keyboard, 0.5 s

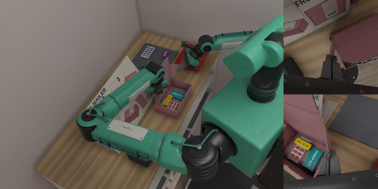R 57 1096 1003, -68 73 -8, -12 0 99, 1. L -71 1061 803, -4 100 8, 90 0 43, 1. Base. Camera 1232, -11 79 61, 99 14 0

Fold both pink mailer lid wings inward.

R> a2 s19 e21 x1 L> d10 w8 q20 x1
